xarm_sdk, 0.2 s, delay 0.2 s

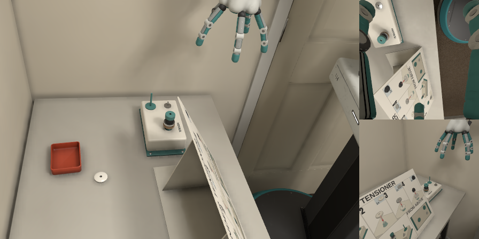R 503 -8 1130, 0 0 -100, -67 74 0, 158, tips 0 -90 147, 86 -28 147, 53 73 147, -53 73 147, -86 -28 147. Base. Camera 619 823 1550, -1 -75 -66, -99 -9 12
arm.set_servo_cartesian([503.1, -8.4, 1130.0, 179.8, 0.2, -137.9])
arm.set_gripper_position(850)
arm.move_thumb(0.0, -89.9, 146.7)
arm.move_index(85.5, -27.8, 146.7)
arm.move_middle(52.8, 72.8, 146.7)
arm.move_ring(-52.8, 72.8, 146.7)
arm.move_little(-85.5, -27.9, 146.7)
base.move(0.0, 0.0, 0.0)

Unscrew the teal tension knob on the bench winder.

arm.set_servo_cartesian([503.4, -8.7, 1130.0, 179.8, 0.3, -138.0])
arm.move_thumb(0.0, -89.8, 146.7)
arm.move_index(85.5, -27.9, 146.7)
base.move(55.7, 24.1, 0.0)
